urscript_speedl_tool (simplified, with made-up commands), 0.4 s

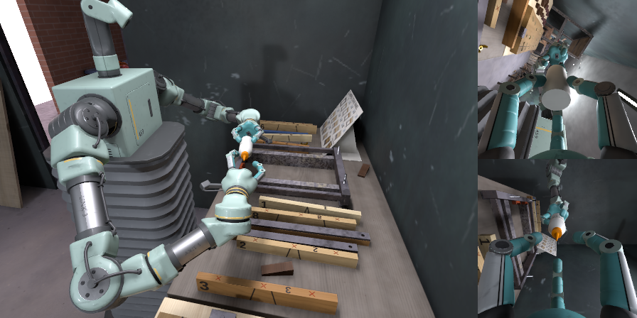R -1 391 685, 10 0 99, 50 -87 -5, 56, tips 0 -36 146, 31 18 147, -31 18 147. L 16 391 830, -9 0 -100, 86 -50 -8, 38, tips 0 25 146, 24 -14 146, -24 -13 146. Base. Camera 663, -1 48 88, 100 3 0

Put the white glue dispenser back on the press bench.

right: speedl(in_tool([0.001, 0.000, 0.001, 0.00, 0.00, 0.00]), a=5)
right: rq_move(154)
right: set_thumb([0.000, 0.000, 0.000])
right: set_index([0.000, 0.000, 0.000])
right: set_middle([0.000, 0.000, 0.000])
left: speedl(in_tool([-0.001, -0.001, -0.002, 0.00, 0.00, 0.00]), a=5)
left: rq_move(214)
left: set_thumb([0.000, 0.000, 0.000])
left: set_index([0.000, 0.000, 0.000])
left: set_middle([0.000, 0.000, 0.000])
set_base([-0.030, 0.099, -0.460])
